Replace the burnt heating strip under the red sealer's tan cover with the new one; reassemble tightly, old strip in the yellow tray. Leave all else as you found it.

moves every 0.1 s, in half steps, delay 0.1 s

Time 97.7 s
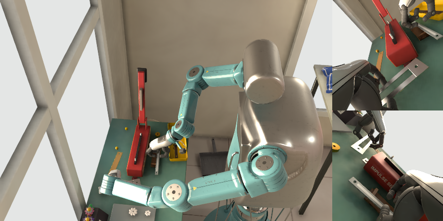C545 R490825504494600500400494505006t517531605i518561606m507544573e538763571 L450828464507600504523502403018t517476606i517431608m506455563e511759412

R500500500
hold
Ri500501501
R500506500
R500514500500502500500
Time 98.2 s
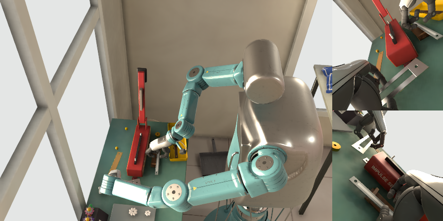C545 R490825503493600501400493505010t517530606i518565607m507544574e538763571 L450828464507600504523502403018t517476606i517431608m506455563e511759412

R502522501
R502524501e502506494
R500518500e499502496
hold
hold
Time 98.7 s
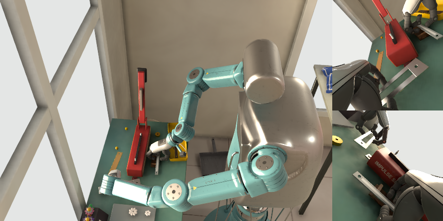C545 R490830504493600501400493505010t517530606i518565608m507544574e539765570 L450828464507600504523502403018t517476606i517431608m506455563e511759412

hold
Rt500505501i500495500
hold
Rt500504500i500495500
Rt500502500i501495500
Rt500498499i500499499
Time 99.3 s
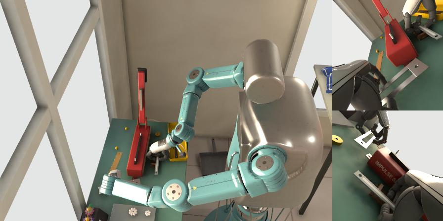C545 R490830503493600501400493505004t517534607i518560608m507544574e539765570 L450828464507600504523502403018t517476606i517431608m506455563e511759412

Rt500499499i500498498m500500498
Rm500500497
Rt501502499i501497499m500500497
Ri500498500m500500497
Rm500500497
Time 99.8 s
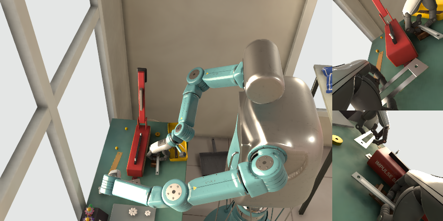C545 R490830504493600501400493506004t518532606i518559607m507544571e539765570 L450828464507600504523502403018t517476606i517431608m506455563e511759412

hold
hold
R500490500m500500499
R500474500
R495452502498502499500
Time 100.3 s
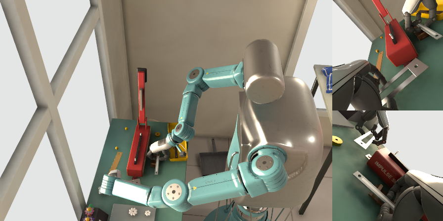C545 R490829504493600501400493505003t518533606i518559608m507544569e539765570 L450828464507600504523502403018t517476606i517431608m506455563e511759412

R488432504499504497500
R464422510499506497500e480456508
R441424517498508495500e477450504
R421446525498508495500e478458501
R413472528497506497500e481472493
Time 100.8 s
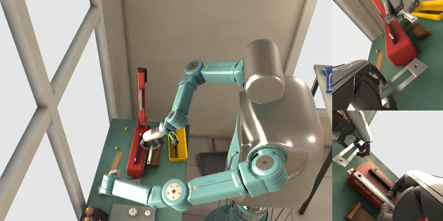C545 R481811506496600499401496510003t518533606i518559608m507544568e535756572 L450828464507600504523502403018t517476606i517431608m506455563e511758412

R428494523499504497500
R452504515
R478506507500502500500
hold
hold
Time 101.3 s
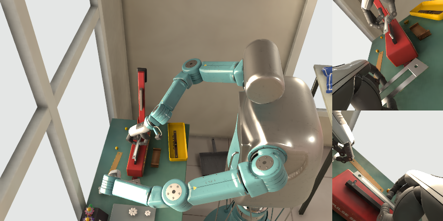C545 R468810510498600498401498513003t518533606i518559608m507544568e532752570 L450828464507600504523502403018t517476606i517431608m506455563e511759412

hold
R500500500499498502500
R500502500501498504500
R502502501500496506500
R503502499500496506500
R502502501500496506500
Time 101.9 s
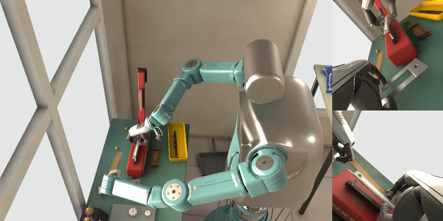C545 R468811510495600498401495512003t518533606i518559608m507544568e533753571 L450828464507600504523502403018t517476606i517431608m506455563e511759412

R500502500500496506500
R500502500501496504500
R500504500
R500508500
R500510500
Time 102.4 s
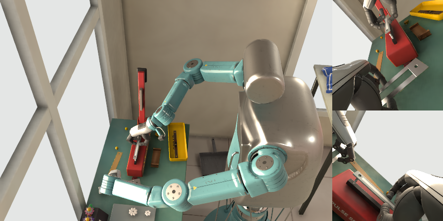C545 R468811510491600498401491509003t518533606i518559608m507544568e534754572 L450828464507600504523502403018t517476606i517431608m506455563e511759412

R500510500t499501500i501497499
R500508500
R500506500
hold
hold
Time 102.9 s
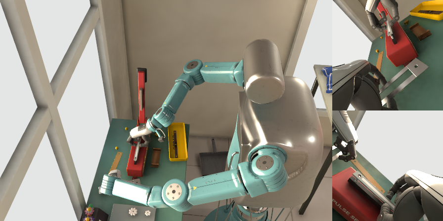C545 R468814510491600498401491509003t518533607i519558608m507544568e534755572 L450828464507600504523502403018t517476606i517431608m506455563e511759412

hold
hold
R500500500500504500500 Lt501494498
R498502499
R498506499
R500508500501500498500
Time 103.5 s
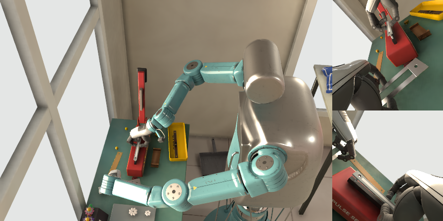C545 R468814510491600498401491511003t518533607i519558608m507544568e534755571 L450828464507600504523502403018t517476606i517431608m506455563e511759412

R500508500503500499500
R500508500503500499500
R500510500
R500508500501500498500
hold
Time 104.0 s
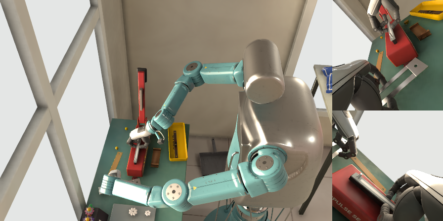C545 R468816510492600500401492510003t518533607i519558608m507544568e534756570 L450828464507600504523502403018t518476606i517431608m506455563e511759412

hold
hold
Rt500500499i500499499
Rt500500499i500499500
Rt500499500i500501500
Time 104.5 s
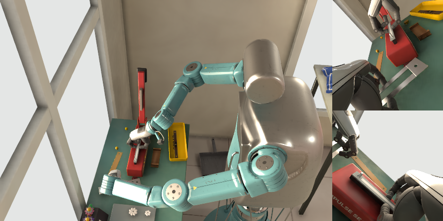C545 R468817510493600500401493510003t518533607i519558608m507544568e533756570 L450828464507600504523502403018t518476606i517431608m506455563e511759412

Rt500498500i500502500
Rt500497501i500503500
Rt500496501i500503500
Rt500498500i499504500m500500502
Rm500500504
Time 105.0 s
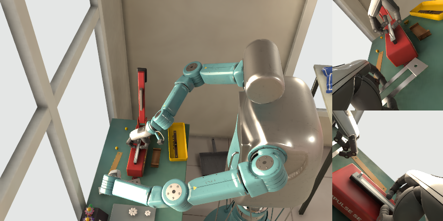C545 R468817510493600500401493510008t518530607i519561608m507544568e533756570 L450828464507600504523502403018t518476606i517431608m506455563e511759412

Rm500500504
Rm499500504
R500492500
R500476500
R483468489500502500500t499495500i499505499m500500501
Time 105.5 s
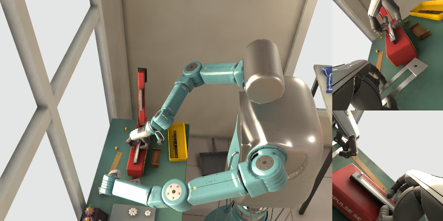C545 R468816510493600500401493510010t518529607i518564608m506544573e533756570 L450828464507600504523502403018t518476606i517431608m506455563e511759412

R455470473501506498500t499493500i499508500e468480459
R430480460501508498500i499507500e457482431
R417490453501508498500e457488414
R417506453501508498500e465498404
R421526454501508498500e472504394
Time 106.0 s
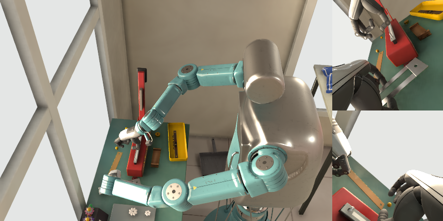C545 R455810503494600500401494515021t517522607i517572608m506544574e526752558 L450828464507600504523502403018t518476606i517431608m506455563e511759412

R433548461501508498500
R453568472500508500500
R476572485500506500500
R491558495500504500500
R498536499
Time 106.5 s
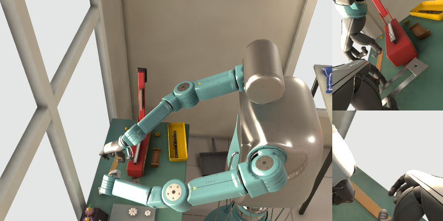C545 R441823495497600501403497522021t517522607i517572608m506544574e523756532 L450828464507600504523502403018t518476606i517431608m506455563e511759412

R500516500
hold
hold
hold
R500512500
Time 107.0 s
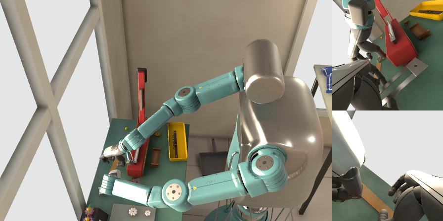C545 R440827495497600501403496523021t517522607i517572608m506544574e524758529 L450828464507600504523502403018t518476606i517431608m506455563e511759412

R502520501
R503524499
R500522500
R500514500
hold
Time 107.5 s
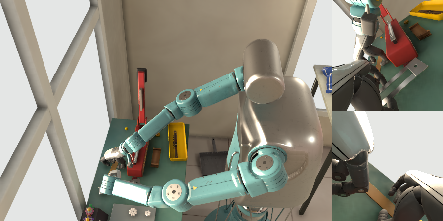C545 R441832495497600501403497523021t517522606i517572608m506544574e525760526 L450828464507600504523502403018t518476606i517431608m506455563e511759412

hold
R500502500t500503500i500497500
Rt501505500i501495500
Ri501495500
Ri501495500
Ri500495500
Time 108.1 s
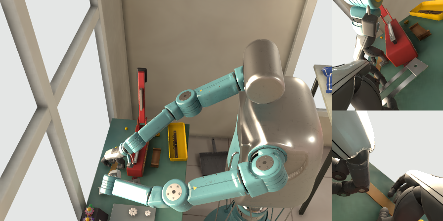C545 R441832495497600501403497523015t517526606i518568608m506544574e525760525 L450828464507600504523502403018t518476606i517431608m506455563e511759412

Rt500501500i500495500
Rt500502500i500495500
Rt501503500i501495500
Rt500501500i500499499
Ri500498498m500500497
Rt500501499
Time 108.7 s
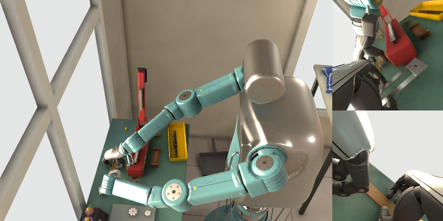C545 R441832495497600501403496523011t517527607i518563609m506544574e525760525 L450828464507600504523502403018t518476606i517431608m506455563e511759412

Rm500500497
Rm500500497
hold
Rm500500497
hold
R500498500
R500490500
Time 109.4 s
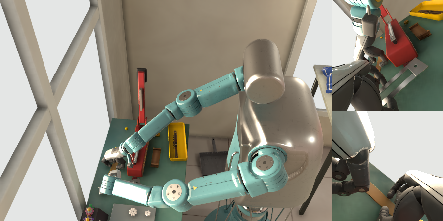C545 R441832495497600501403497523011t517528606i518564608m506544568e525760525 L450828464507600504523502403018t518476606i517431608m506455563e511759412

R502474505
R506460513
R513444528500498500500e491476578
R519430543500494500500e492468597
R532424552500492500500e503468610
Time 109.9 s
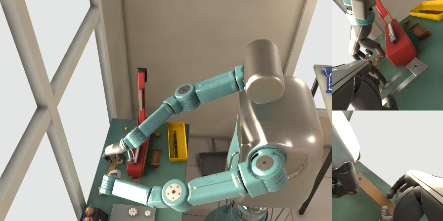C545 R442824497496600501403496522011t518528606i518564608m506544568e523757536 L450828464507600504523502403018t518476606i517431608m506455563e511759412

R553428549501492498500e513472611
R573440539499490497500e522476604
R594460528499488497500e532486594
R594480517500490500500e533494574
R576502508501492498500
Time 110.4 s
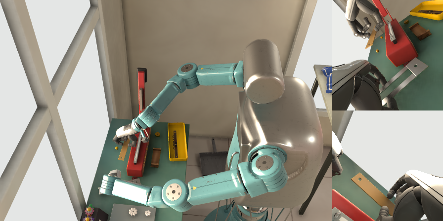C545 R457808508496600501401496514011t518528606i518564608m506544568e527751563 L450828464507600504523502403018t518476606i517431608m506455563e511759412

R545510504
hold
hold
hold
R501500498
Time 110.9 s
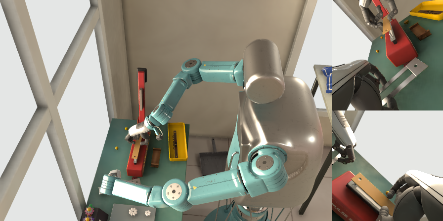C545 R468809509497600501401497511011t518528606i518564608m506544568e531752570 L450828464507600504523502403018t518476606i517431608m506455563e511759412

R501504498
R501510498501498498500
R500514500
R500512500
R500512500
R500512500
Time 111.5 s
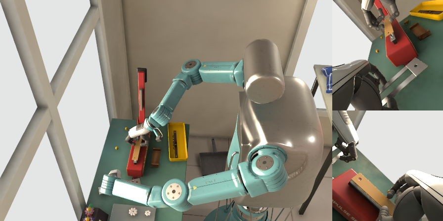C545 R468811509498600501400497510011t518528606i518564608m506544568e531753569 L450828464507600504523502403018t518476606i517431608m506455563e511759412

R500512500
R500512500
R500512500
R500512500
hold
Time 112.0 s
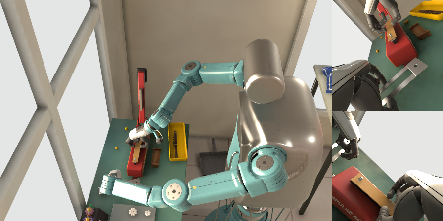C545 R468814509497600501400497510011t518528606i518564608m506544568e532754569 L450828464507600504523502403018t518476606i517431608m506455563e511759412

hold
Rt499501499i500498500m500500499 L500486500500494500500
Rt500501500i500499500 L500470500500486500500
R502486501500496500500t500499500i500501500m500500501 L499454502499474502500
R505472504500490500500m500500501 L504444508499466502500
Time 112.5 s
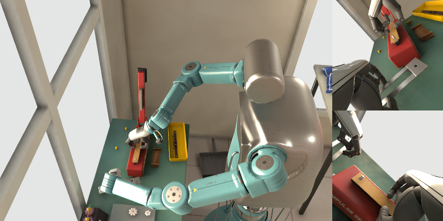C545 R468815509497600501400497510011t517528606i518564608m506544567e532755568 L450825465507600504528502404018t518476606i517431608m506455563e511758408

R515466512500478500500t500498500 L507442515499464502500
R530470517498466499500t499495500i499506500m500500502 L513446524500462500500
R544478526498462499500t499495500i499508500m500500504e533470561 L516456531500460500500
R550484531500460500500m500500505 L518464538502460501500
R558492534501460498500 L521474548500462500500
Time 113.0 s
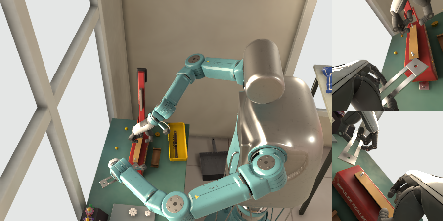C545 R474808513497600500401497488018t517523606i517569608m506544570e536749579 L452812469503600504557501418018t518476606i517431608m506455563e511751395

R559496536501460498500m500500502 L523480555500462500500
R557500542499460497500m500500501 L526488563500460500500e490496539
R552502544499460497500m500500501 L529496568499460502500
R541500545501460498500 L529498572499460502500
R531500550501460498500 L529498572499460502500
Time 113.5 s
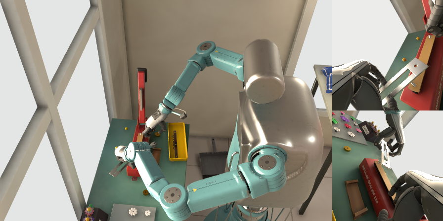C545 R488807523498600500412498453021t517522606i517572608m506544574e550743594 L458808484501600505581502442018t518476606i517431608m506455563e509749402

R514502556501460498500 L530498570499460502500
R498504559501460498500 L528500570499460502500
R487514553501460498500 L527502567499462502500e508506588
R484526543501460498500 L527504561500464500500e514504586
R487540529500458500500 L520508545499472502500e514506567
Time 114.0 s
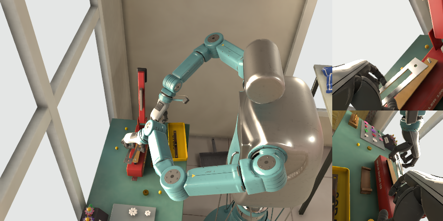C545 R491808537499600500433499425021t517522606i517572608m506544574e558737599 L465808502498600504596503474018t518476606i517431608m506455563e510753423

R493550521500458500500 L513512528499482502500e514508543
R496560511500460500500 L505510510e508504520
R498560506500462500500 L501502503500498500500
R499554502500470500500
R499540502500480500500
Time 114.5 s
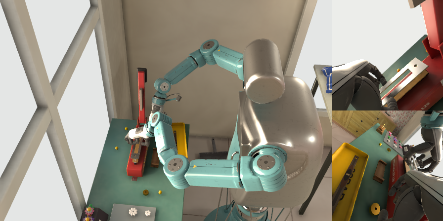C545 R489820542500600499460499408021t517522606i517572608m506544574e553745595 L468810509497600503599503488018t518476606i517431608m506455563e512754433

R500522500502490501500
R500508500502496501500
Lt499494498i501509496
hold
hold
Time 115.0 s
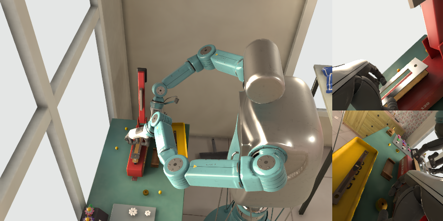C545 R489827542500600500473500404021t517522606i517572608m506544574e551748592 L468810509497600503599503488018t518476606i517431608m506455563e512754433

L500502500
L500506500
L500510500
L500512500500498500500
L500512500
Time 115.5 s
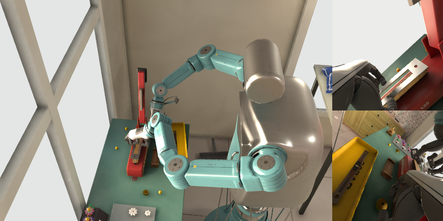C545 R489827542500600500473500404021t517522606i517572608m506544574e551748592 L468811509497600503599503488018t517476607i517431608m506455563e512755433

L500510500
L500508500
L500506500
hold
hold
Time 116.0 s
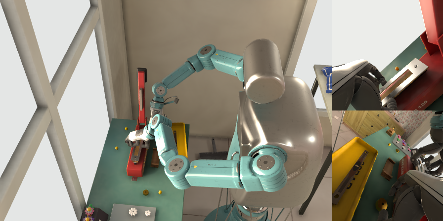C545 R489827542500600500472500404021t517522606i517572608m506544574e551748592 L468814509497600503599503489018t517476607i517431608m506455563e513756434

hold
L500508500503500499500
L500516500503498497500t500495499i501507498
L500514500503498497500t500498499i500502499
Lt500501500i500499500
Lt500501500i500499500
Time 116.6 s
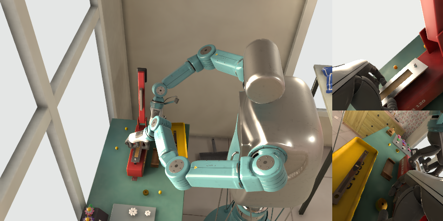C545 R489827542500600500472500404021t517522606i517572608m506544574e551748592 L468816509498600504599502490019t517477607i517431608m506455563e514757434

Lt500503500i500499500
Lt500503500i500498500
Lt498506500i499494499m500500502
Lt499504500m500501506
hold
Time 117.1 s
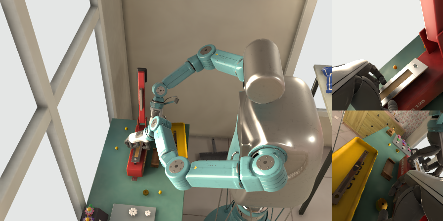C545 R489827542500600500472500404021t517522606i517572608m506544574e551748592 L468816509499600505599502490026t516482607i516426608m506455564e514757434

Li500499500m500500506
Lm500500506
hold
Lt500499500
hold
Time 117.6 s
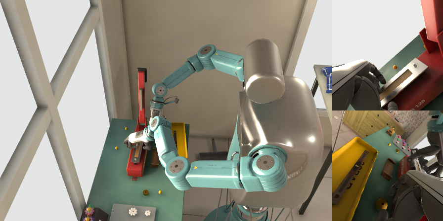C545 R489827542500600500472500404021t517522606i517572608m506544574e551748592 L468816509499600505599502490028t516483607i516423607m506456573e514757434

Lm500500501
hold
L500492500
L501476498500502500500
L502462482500506500500t501497500i500502500
L508456454498516499500t501494499i501505499m500500499
L514462426498522499500t501498500i500502500m500501500e475480404
